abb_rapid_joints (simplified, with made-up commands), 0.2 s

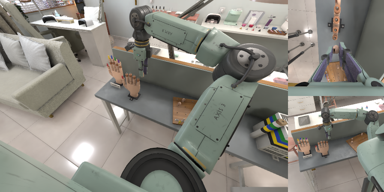R joints 28 114 -80 96 -65 97 -18, 672 206 219, -1 0 -100, 100 0 -1, 16. Torso joints 619. Base. Camera 229 28 565, 62 23 -75, 35 -93 0
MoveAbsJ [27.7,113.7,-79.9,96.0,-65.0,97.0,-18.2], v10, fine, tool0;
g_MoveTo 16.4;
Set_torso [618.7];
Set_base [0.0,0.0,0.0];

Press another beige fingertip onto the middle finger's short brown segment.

MoveAbsJ [18.6,115.9,-82.1,88.9,-64.1,97.5,-11.8], v300, fine, tool0;
g_MoveTo 8.0;
Set_base [0.0,-0.1,0.0];
